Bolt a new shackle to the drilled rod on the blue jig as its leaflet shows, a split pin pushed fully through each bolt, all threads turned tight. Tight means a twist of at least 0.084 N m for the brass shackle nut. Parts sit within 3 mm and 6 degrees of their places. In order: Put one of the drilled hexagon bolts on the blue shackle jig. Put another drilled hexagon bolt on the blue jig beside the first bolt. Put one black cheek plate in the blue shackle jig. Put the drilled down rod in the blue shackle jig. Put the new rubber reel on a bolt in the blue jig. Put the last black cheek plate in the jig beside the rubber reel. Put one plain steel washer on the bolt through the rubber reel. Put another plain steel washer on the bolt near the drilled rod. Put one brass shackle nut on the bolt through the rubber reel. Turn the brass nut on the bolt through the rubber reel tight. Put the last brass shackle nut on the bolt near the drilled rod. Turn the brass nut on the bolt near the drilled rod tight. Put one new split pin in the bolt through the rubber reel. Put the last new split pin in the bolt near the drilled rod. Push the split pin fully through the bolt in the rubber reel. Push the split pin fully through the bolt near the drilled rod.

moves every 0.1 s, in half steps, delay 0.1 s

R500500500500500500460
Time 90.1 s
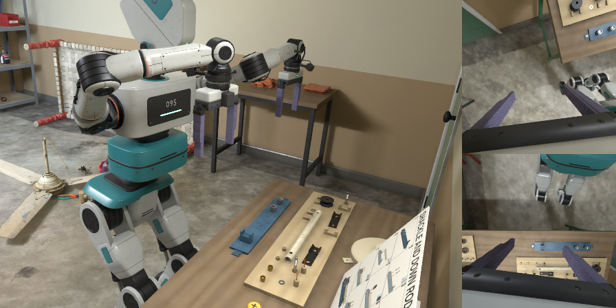C523 R492605513500600500560500580128e424551485 L564617655500600500440500420128e521561594

R493506490500506500460
R479518477500516500460
R465530462500526500460
R456538448500534500460
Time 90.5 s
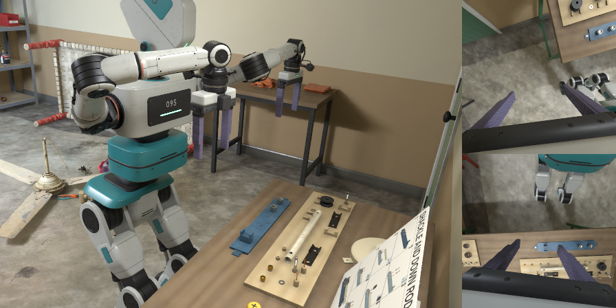C523 R488609508500600500568500573087e419553482 L564617655500600500440500420128e522561594

R446544438500542500460e432522467
R437552429500550500469e423528467
R433554424500552500500e419536469
R433556424501552502500e419540474
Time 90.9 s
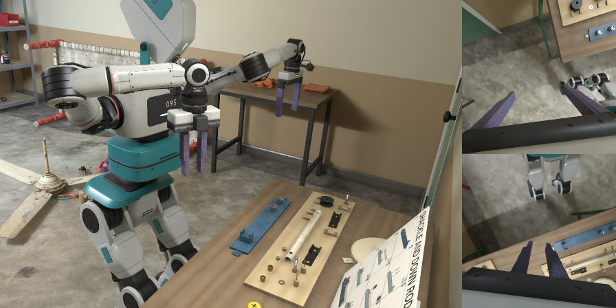C523 R475620493501600500590499544034e402560474 L564617655500600500440500420128e522561594

R434556423501552502500e422544479
R435556425500552500500e425546484
R439550432498548501500
R448542441498540501500
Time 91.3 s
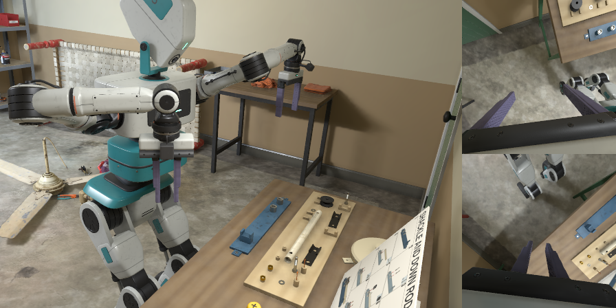C523 R460632477501600500600499507034e385570471 L564617655500600500440500420128e522561594

R459534454499532503500
R469526464499524503500
R482516478498516501500
R493506490
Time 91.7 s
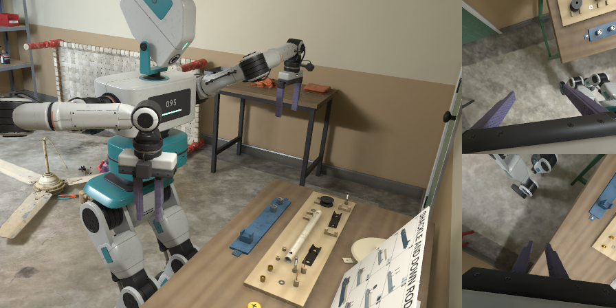C523 R453638469500600500599500487034e378576471 L564617655500600500440500420128e522561594

hold
hold
L479524506511500517460
L460548514524502535460
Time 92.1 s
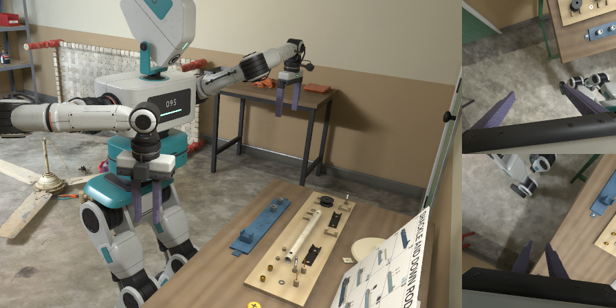C523 R453638469500600500599500487034e378576471 L562619656495600503440500420128e522563593

L454558516530502541460
L452554515530502541500
L452546515527502540500
L455538514529500539460
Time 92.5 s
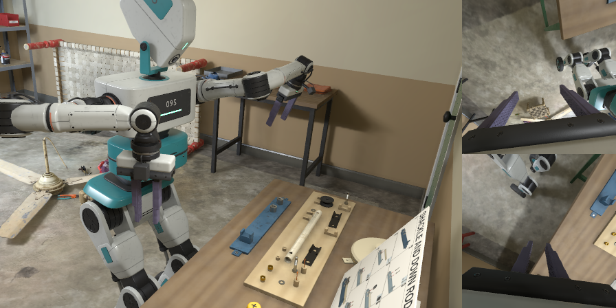C523 R453638469500600500599500487034e378576471 L552631659466591525439499421089e524579587

L457526513531500538460
L458512510531502538460e495560485
L462502510531502538475
L466494508531502536500
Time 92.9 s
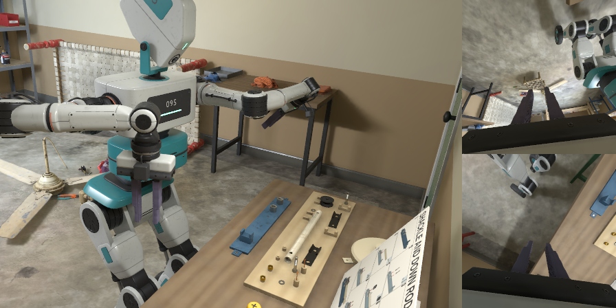C523 R453638469500600500599500487034e378576471 L543635662443569545438500421025e524594584

L471488508535502534500
L476482505537504533500
L481478503537504533500
L485474501538504530500e485552496
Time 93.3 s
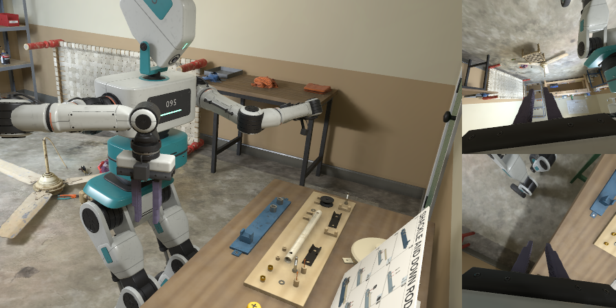C523 R453638469500600500599500487034e378576471 L537631663431538562436506424024e520608582

L490468498540504529500e483548497
L496464497540504529500e486550503
L502462495540506527500e485552505
L504460491542506526500e483552506
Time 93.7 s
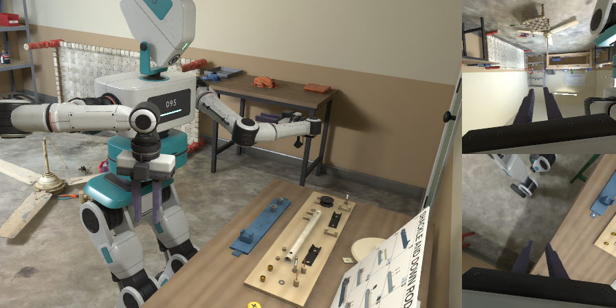C523 R453638469500600500599500487034e378576471 L536623662429502570431515430024e517618582

L511456486544506525500e485550510
L515454481546508524500e483548511
L518452478548508523500e484544513
L520450472548508523500
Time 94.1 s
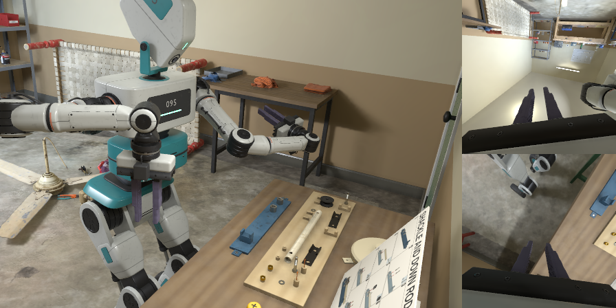C523 R453638469500600500599500487034e378576471 L539613658436465569423525441024e513629584

L524446468547506521500
L526444462548506520500
L528444457548506520500
L529442452550504519500
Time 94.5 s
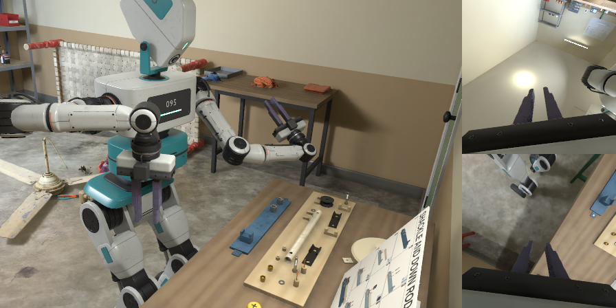C523 R453638469500600500599500487034e378576471 L545601650447434553416532456024e510638588

L527442444549500518500e491550536
L524444436548498516500e488558547
R500500500 L520444429549494513500e489556553
L515446423550492510500e491550558
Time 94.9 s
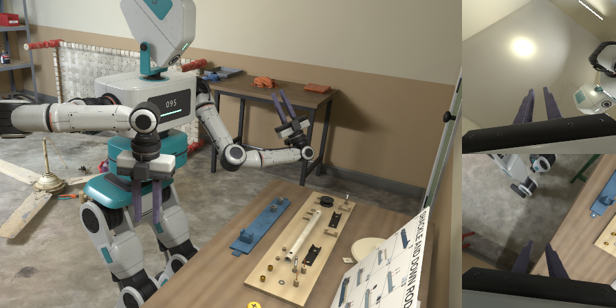C523 R453638469500600500599500487034e378576471 L550588636455414523413537467024e509648598

L511454416549488509500e494540555
L507458411548486507500e499526538
L500464406546482502500e502514526
L493472403546480497500e503508519
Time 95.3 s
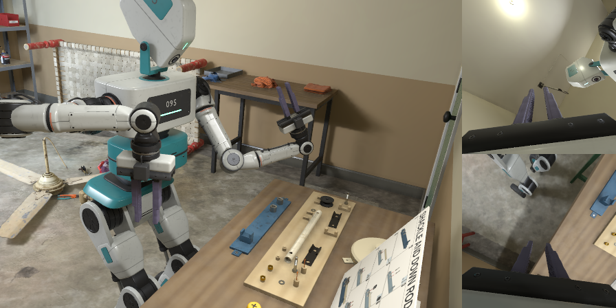C523 R453638469500600500599500487034e378576471 L551579616457411487415545473024e509654606

L485480400544478494500e502508517
L479488396542476490500e500508513
L471500394542476485500
L463510396539476480500e494518528
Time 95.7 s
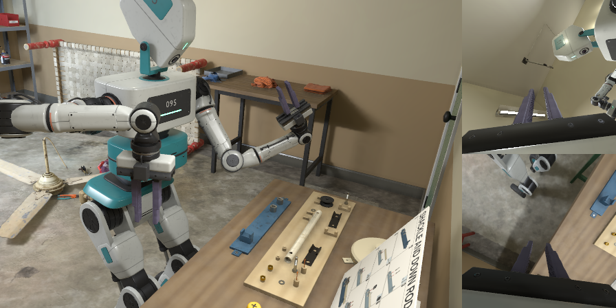C523 R453638469500600500599500487034e378576471 L546576593456424452424560476024e508656609

L452522396537476475500
L440534398536476469500
L432546405531478464500
L424556415528482461500e474524529
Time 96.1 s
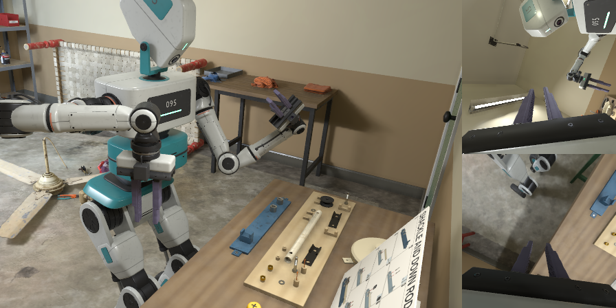C523 R453638469500600500599500487034e378576471 L533583571452450428444581482024e505660614

L416564428525486461500
L411572440522488460500
L406574456516492461500e457530544
L405574472514498461500
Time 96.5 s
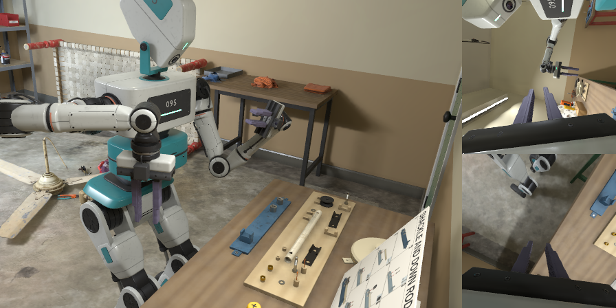C523 R453638469500600500599500487034e378576471 L514598557449478417472596492024e496667621

L410568487511500465500
L417558495508502471500
L428550503507502474500e465516547
L443540507505502479500e480510553
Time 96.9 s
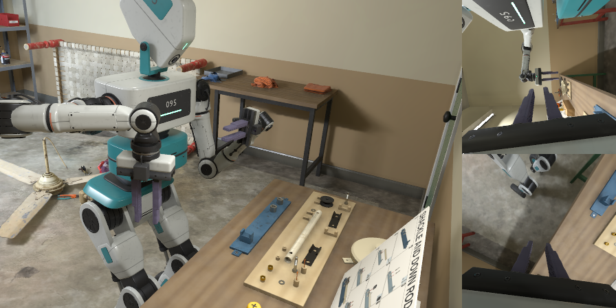C523 R453638469500600500599500487034e378576471 L496612556446496416495600498024e487671630

L467524506504502489500
hold
hold
L500500500500502500500
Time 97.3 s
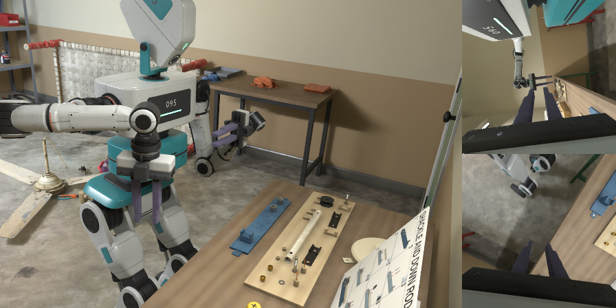C523 R453638469500600500599500487034e378576471 L492615557445500416500600500024e485672634

hold
B501500506
B503500516
B506500527
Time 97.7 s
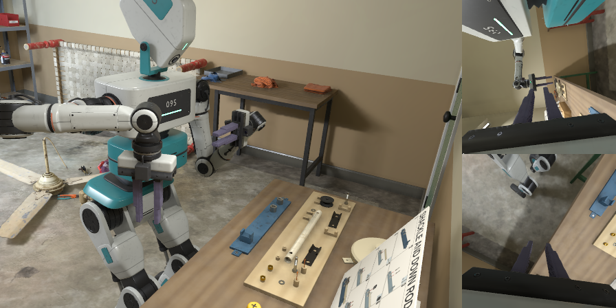C523 R456638469500600500599500489034e381576469 L493615558446500416500600500024e485672635

R503500501 L503500501 B509500538
B511501548
R503500501 B512501557
B514501564
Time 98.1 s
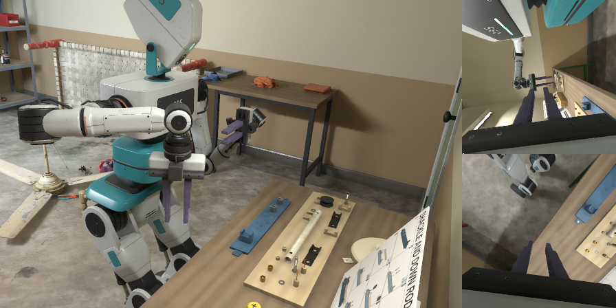C523 R478638473500600500600500503034e404576462 L502615566459500409500600500024e483672641

B515501569
B516501573
L500500502 B517501576
R500500502 B517501578
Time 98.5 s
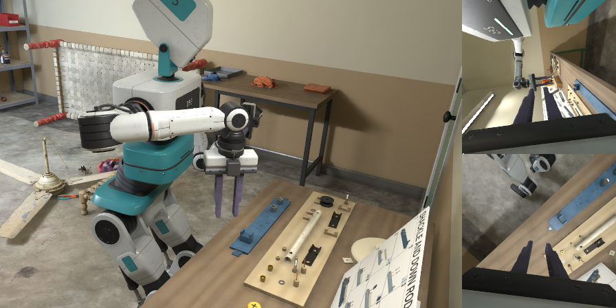C523 R511638484500600500597500525034e441576458 L514615580480500402500600500024e478672649

B517501577
B516501574
B515501569
B514501564
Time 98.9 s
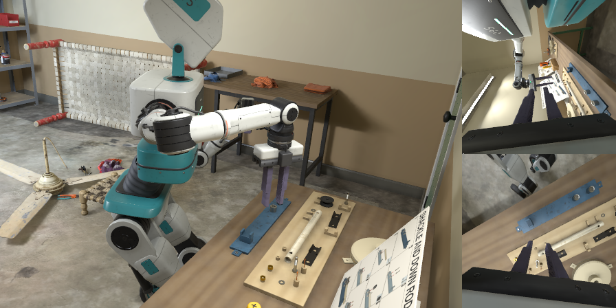C523 R541638504500600500589500546034e479576462 L522615598503500400500600500024e472672657

B512501557
R500500498 B510501548
B508500538
L499500498 B506500528
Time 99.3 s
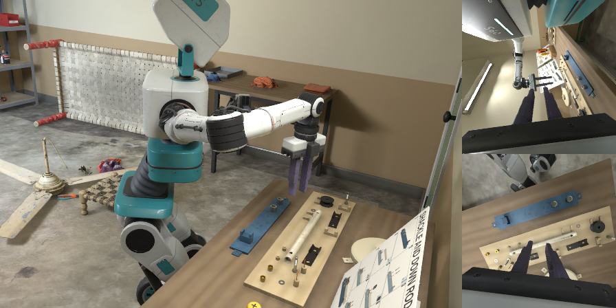C523 R558638520500600499580500559034e503576469 L525615610518500402500600500024e466672661

R499500497 B504500517
L501500498 B502500507
hold
hold
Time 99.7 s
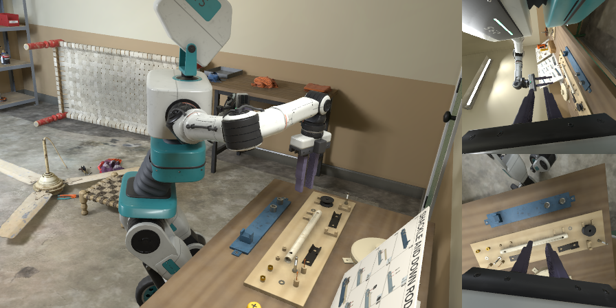C523 R561638523500600500579500562034e508576471 L525615612521500402500600500024e465672662

hold
R500500500
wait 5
R495502477496504499500
R489504452491508497500
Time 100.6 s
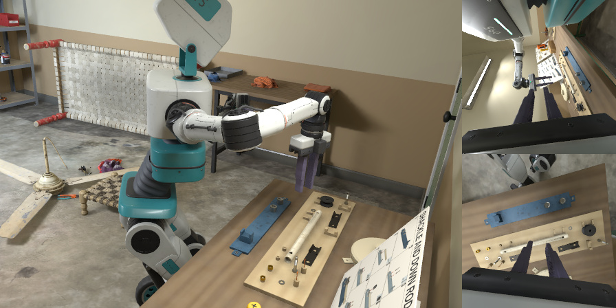C523 R561638523500600499579500562034e507577470 L525615612521500402500600500024e465672661

R484508429487510494500
R480514411486512493500
R477520395484514492500
R474526385482514492500
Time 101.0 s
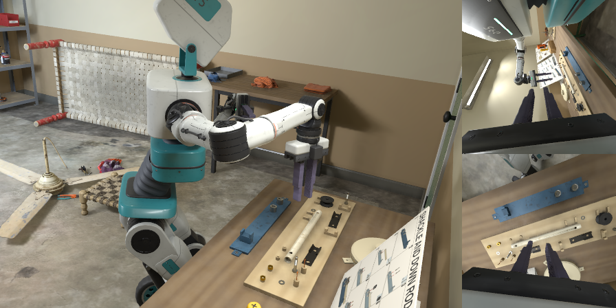C523 R557641506505599490584502555034e496586463 L525615612521500402500600500024e465672661

R474534385480516489500
R476542390480516489500
R481548409480514489500
R484550429482514490500
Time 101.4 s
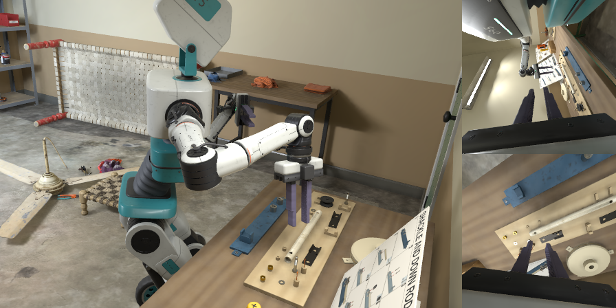C523 R551649482510597476590501544034e481601459 L525615612521500402500600500024e465672662

R492546455484512492500
R497538478487508494500
R499522491493504496500
hold
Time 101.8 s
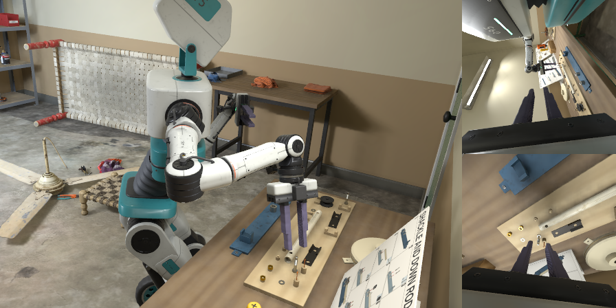C523 R550658473514593465593500537034e476604459 L525615612521500402500600500024e465672662

R500500500
hold
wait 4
R503500499502530501500
R505500498502560501500
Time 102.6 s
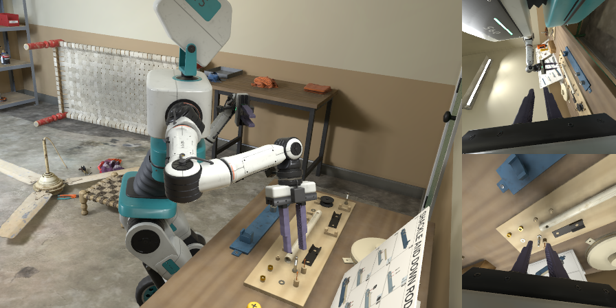C523 R550658473513593465594500534034e478602459 L525615612521500402500600500024e465672661

R509500499500568500500
R504500499498562499500
R502500501498538499500
R502500501500514500500
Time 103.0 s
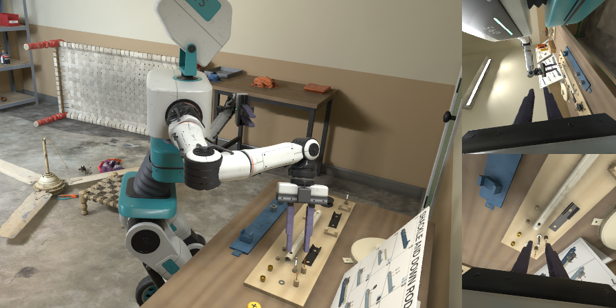C523 R551658473496593463599500488034e489595461 L525615612521500402500600500024e465672661

hold
hold
hold
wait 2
R497500490512524489494
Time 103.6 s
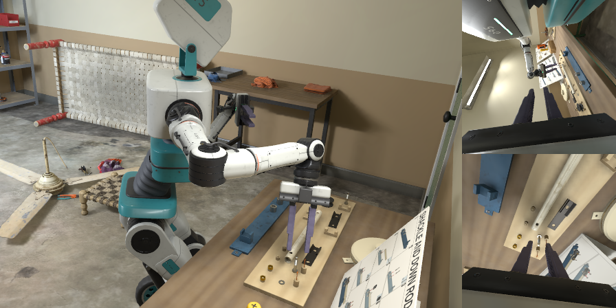C523 R551658473494593463599500485034e490595461 L525615612521500402500600500024e465672661

R493502483524548481500
R493504483528558480500
R496506488527562482500
R498506495528564486500
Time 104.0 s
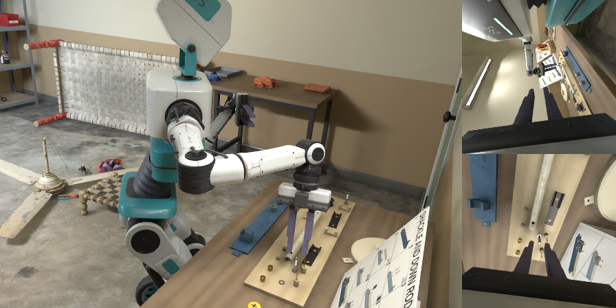C523 R550659470497598481587493451028e480600459 L525615612521500402500600500024e465672661

R500508500527560490500
R500518500519542494500
R500526500512524496500e489514501
R499526502505510498500e496510501
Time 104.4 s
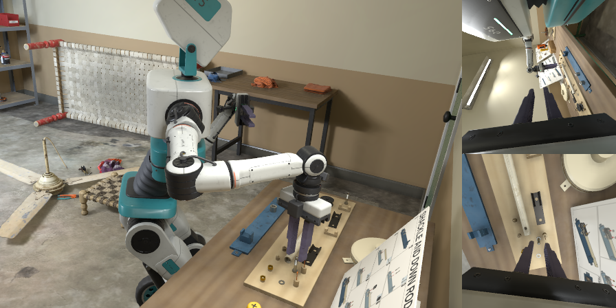C523 R550662470500600499562499421028e476603459 L525615612521500402500600500024e465672661

R500520500500502500472e496508501
R500512500500500500500e502504501
hold
hold
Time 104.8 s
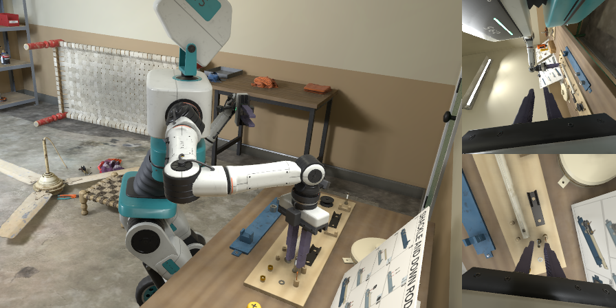C523 R550666470500600500559500420007e476604459 L525615612521500402500600500024e465672661

hold
hold
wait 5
R500480500
R499456502500498500500
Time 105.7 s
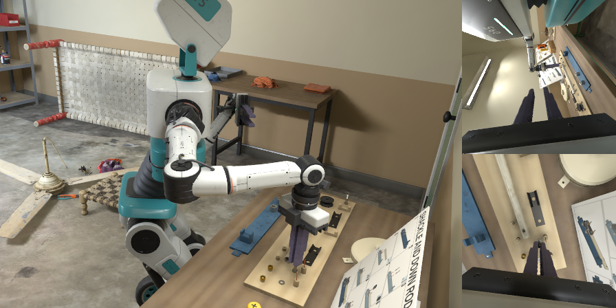C523 R550665470500600500560500420006e476604459 L525615612521500402500600500024e465672662

R500436506500486500500
R500428517500472500500
R501434553499454502500
R502448587499440502500
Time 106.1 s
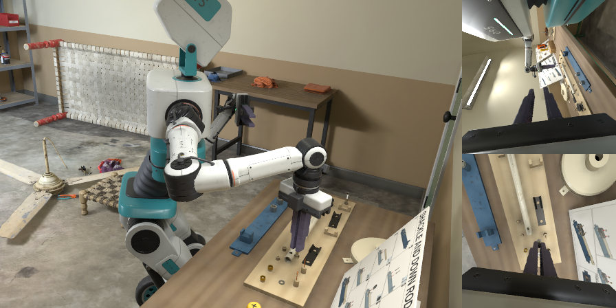C523 R550651473501600500571500430006e479601459 L525615612521500402500600500024e465672661

R502464606499442502500
R502476613502450501500
R503482615502456501500
R502488617502458501500
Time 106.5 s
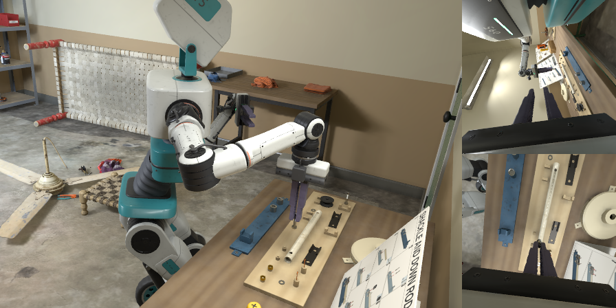C523 R551643496500600499594500465006e489593461 L525615612521500402500600500024e465672661

R501494619502460501500e561448525
R504496618504460501500e565442533
R504498618504460501500e569444540
R501506619504460501500
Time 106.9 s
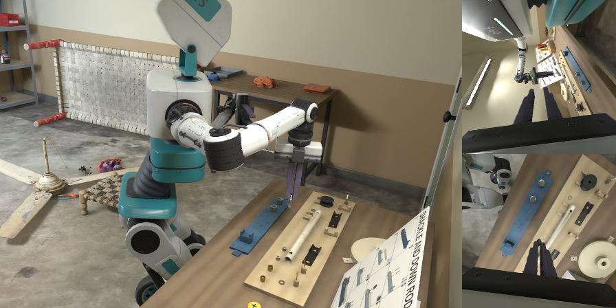C523 R552642522499600499600501496006e504581468 L525615612521500402500600500024e465672662

R502510617503460499500
R504514618503456499500
R503520615504450499500e570470573
R504528607504446499500
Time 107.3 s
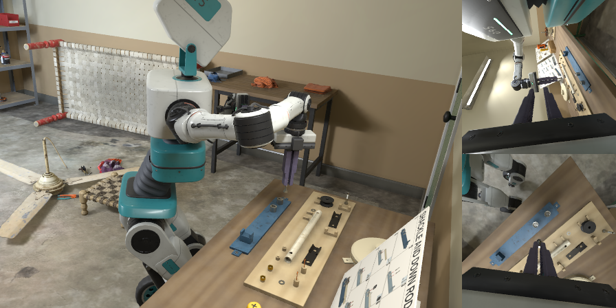C523 R552644547499600499596501529006e521573483 L525615612521500402500600500024e465672661

R504542580504446499500
R503552552502448501500
R504550527503468499500
R503540510503490499500
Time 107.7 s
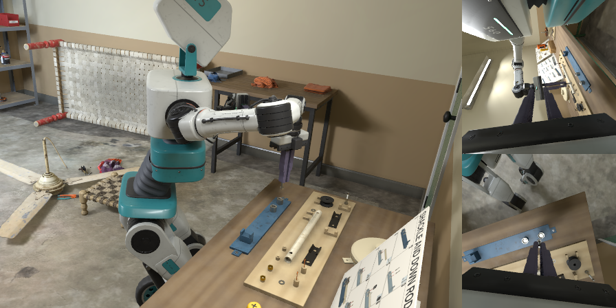C523 R553654563499600500578501563006e530575492 L525615612521500402500600500024e465672662

R500522500
R501506498500500500500
R500500500
hold
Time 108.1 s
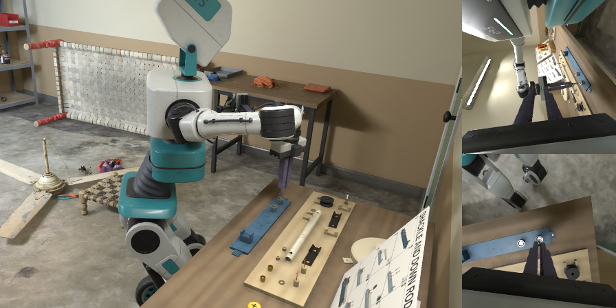C523 R553658563499600501577500564006e531576492 L525615612521500402500600500024e465672662

hold
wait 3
R500508500
R500516500
R500520500
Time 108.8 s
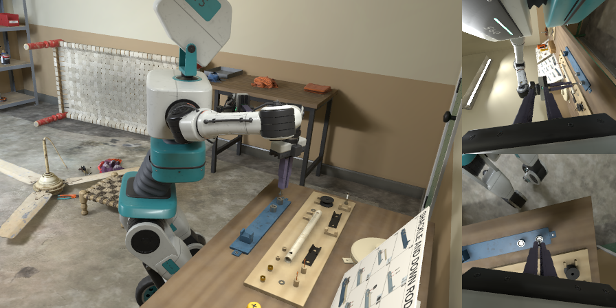C523 R553659563499600500577500564006e531577492 L525615612521500402500600500024e465672661

R500518500
R500516500e502498505
R500512500e501498503
R500506500
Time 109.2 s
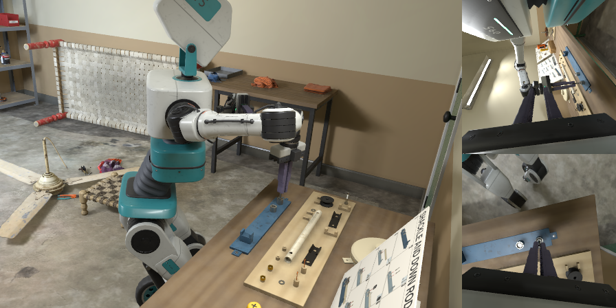C523 R553662563499600500577500564006e532577493 L525615612521500402500600500024e465672661

hold
R500500500
hold
hold
hold
R500500500500500500520
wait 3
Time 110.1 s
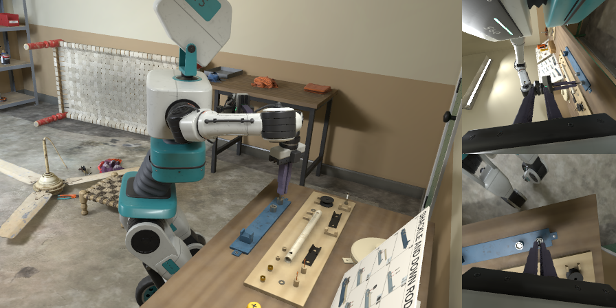C523 R553663563499600501577500564006e532578493 L525615612521500402500600500024e465672661

hold
hold
hold
hold
R500480500498500499508
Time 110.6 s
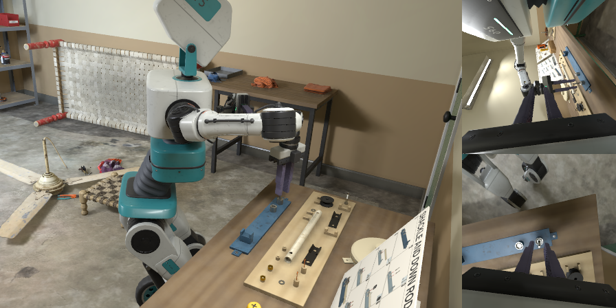C523 R553663563499600501577500564026e532578493 L525615612521500402500600500024e465672661

R506462500497500497500
R535464503492500491500
R568476506487498489500
R594484511485498488500
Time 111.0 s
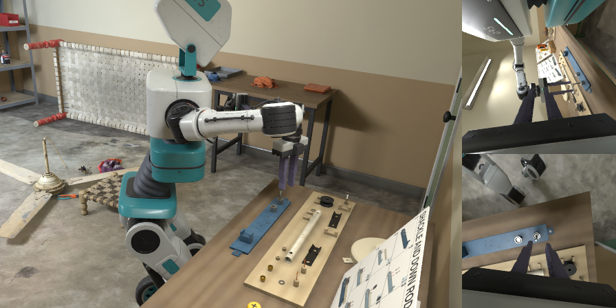C523 R560656563505600495576500565034e534574497 L525615612521500402500600500024e465672661

R606492513486500487500e529488565
R611496515487500487500e527492569
R613498516489498488500
R611504515489498488500
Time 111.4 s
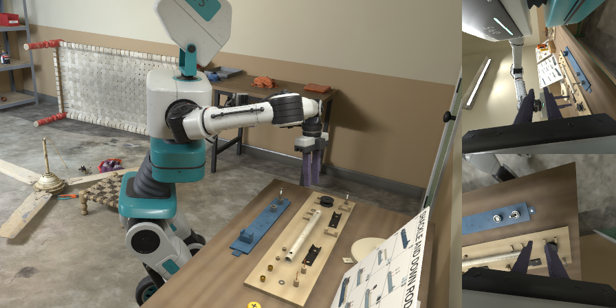C523 R584655566512598485576501565034e540573512 L525615612521500402500600500024e465672661

R606506513489498488500
R592508510489498488500
R578510508489500488500
R558514505489500488500
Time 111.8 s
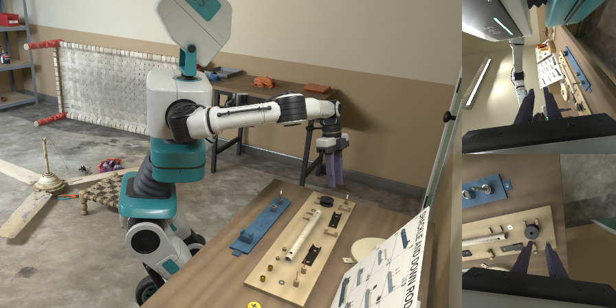C523 R604656569519595477576501565034e545578527 L525615612521500402500600500024e465672661

R539514503489498488500
R519508500492498491500
R506504500
hold
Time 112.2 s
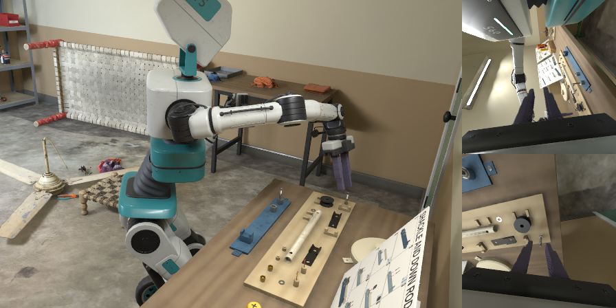C523 R610658569525593472575500566034e545580532 L525615612521500402500600500024e465672662

hold
hold
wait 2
R509500492511500510494
R517502487523500520500
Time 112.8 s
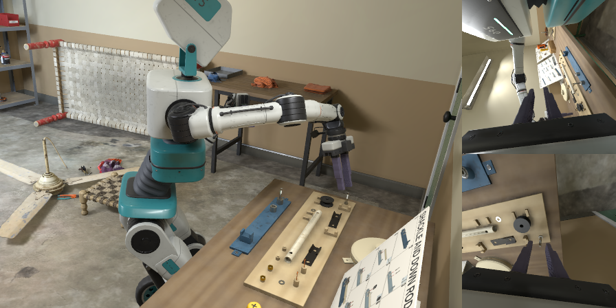C523 R610658569522594475575500566034e546580531 L525615612521500402500600500024e465672662

R520508486531500527500
R513512494535500529500
R505520498526500522500
R500528500516500514500
